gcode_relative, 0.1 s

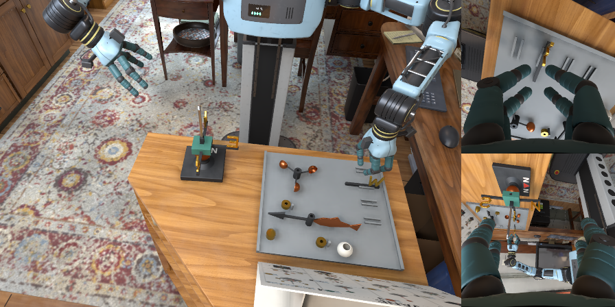R 428 -333 1068, -14 63 -76, -98 -21 0, 112, tips 19 -66 131, 19 66 131, -19 66 131, -19 -66 131. L 505 320 883, -4 8 -100, 94 35 -1, 18, tips 18 17 131, 19 -17 131, -19 -17 131, -19 17 131. Base. Camera 1128 5 1584, -65 -8 -75, -14 99 1

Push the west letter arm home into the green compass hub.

T1 G91 G1 X0.0 Y0.4 Z0.1
T2 G91 G1 X1.4 Y11.7 Z-2.7 A-1.1 B-0.6 C-5.1 S17.7
